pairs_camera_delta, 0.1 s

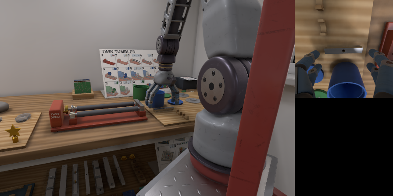R 69 20 805, -5 94 34, -93 8 -36, 115, tips 18 -64 147, 18 66 147, -18 65 147, -18 -65 147. Base. Camera 290, 3 -96 -28

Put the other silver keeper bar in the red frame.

position x=+0 y=+11 z=+3 rotation rx=+0.1 ry=+0.0 rz=+0.0 grip=-4 thumb thumb_x=+0 thumb_y=+1 thumb_z=+0 index index_x=+0 index_y=+0 index_z=-1 middle middle_x=+0 middle_y=-1 middle_z=+0 ring ring_x=+0 ring_y=+1 ring_z=+0
